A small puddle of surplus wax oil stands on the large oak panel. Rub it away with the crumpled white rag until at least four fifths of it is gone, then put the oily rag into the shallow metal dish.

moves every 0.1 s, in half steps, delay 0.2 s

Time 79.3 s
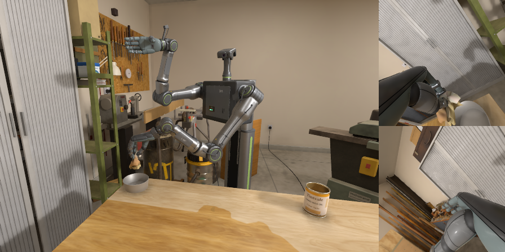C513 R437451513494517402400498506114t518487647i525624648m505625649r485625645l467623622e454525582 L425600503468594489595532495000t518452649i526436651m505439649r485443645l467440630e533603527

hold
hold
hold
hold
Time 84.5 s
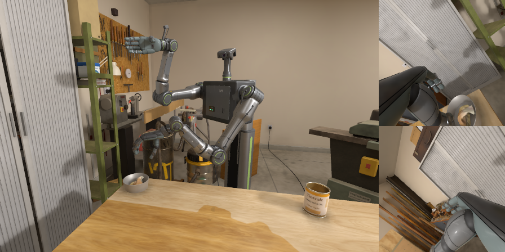C513 R437451513494517402400498506114t518487647i525624648m505625649r485625645l467623622e454525582 L437598506468594489595532495064t518485648i525403650m505403649r485403645l467401630e539608530

hold
hold
hold
hold
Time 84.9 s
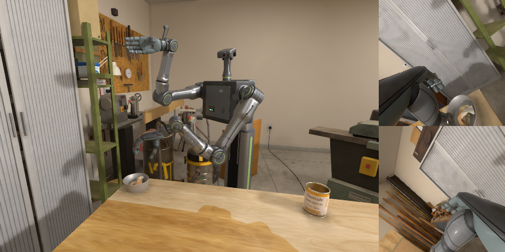C513 R437451513494517402400498506114t518487647i525624648m505625649r485625645l467623622e454525582 L437598506468594489595532495064t518485648i525403650m505403649r485403645l467401630e539608530

done
